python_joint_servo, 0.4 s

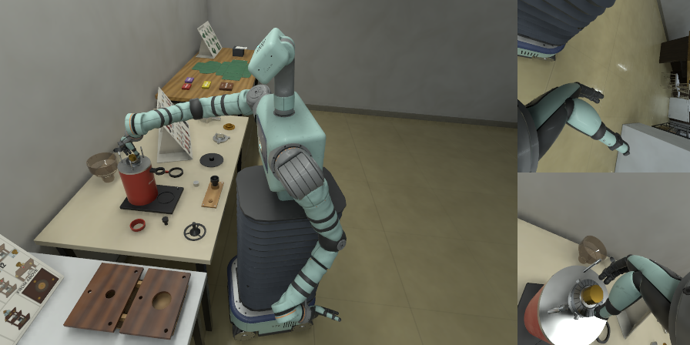R joints 68 41 -49 84 80 -130 138, 603 -227 958, 0 0 -100, 65 -76 0, 42, tips -2 10 102, 18 64 105, 3 65 105. L joints -28 2 18 82 35 -137 -18, -131 396 653, -89 45 7, 31 49 81, 81, tips 13 10 103, 18 -89 104, 3 -90 105. Torso joints 256. Base. Camera 263 782 1633, -16 -77 -62, -99 16 5
right.servo_j([1.183, 0.712, -0.858, 1.466, 1.397, -2.265, 2.407])
right.gripper.move(0.042)
right.move_thumb(-0.002, 0.010, 0.102)
right.move_index(0.018, 0.064, 0.105)
right.move_middle(0.003, 0.065, 0.105)
left.servo_j([-0.493, 0.034, 0.318, 1.424, 0.608, -2.390, -0.321])
left.gripper.move(0.081)
left.move_thumb(0.013, 0.010, 0.103)
left.move_index(0.018, -0.089, 0.104)
left.move_middle(0.003, -0.090, 0.105)
torso.move(0.256)
base.move(0.000, 0.000, 0.000)

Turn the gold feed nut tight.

right.servo_j([1.184, 0.709, -0.860, 1.462, 1.392, -2.262, 2.407])
right.gripper.move(0.040)
right.move_thumb(0.012, 0.013, 0.104)
right.move_index(0.018, 0.064, 0.106)
left.servo_j([-0.492, 0.033, 0.318, 1.424, 0.608, -2.391, -0.320])
